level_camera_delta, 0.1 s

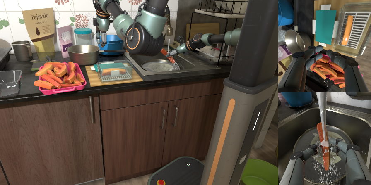R 211 390 1320, -67 55 50, 60 0 80, 17, tips 0 -16 145, 12 17 146, -12 20 147. L -174 240 985, -15 91 39, 33 42 -84, 9, tips 0 13 145, 12 -13 147, -12 -13 147. Base. Camera 1238, 1 46 89, 100 -3 0

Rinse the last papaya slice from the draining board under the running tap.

R501499500501500500485t500506498i500496499m500494498 L500500500500500500501t500500500i500501500m500501500 B500500500
